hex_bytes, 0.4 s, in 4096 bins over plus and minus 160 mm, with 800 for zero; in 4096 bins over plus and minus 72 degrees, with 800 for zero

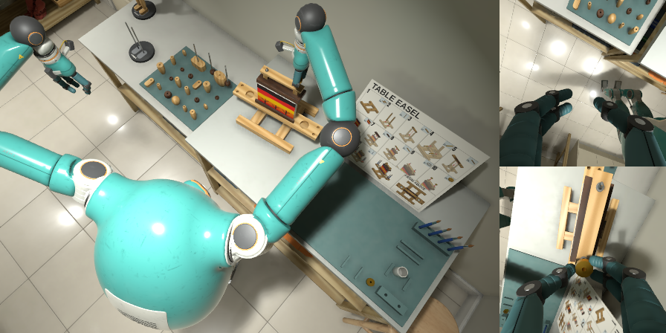R 139 793 601, 1 100 2, 32 -2 95, 19, tips 0 -18 145, 12 17 146, -12 18 146. L -562 800 579, 0 100 0, 95 0 -33, 30, tips 0 25 146, 12 -23 147, -12 -23 147. Base. Camera 1102, -2 93 36, 100 2 0

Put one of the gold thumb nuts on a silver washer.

7FB7FD8358027FD7FAF7E800800800800800800800800800800800800800800800C26800800800800800800800800800800800800
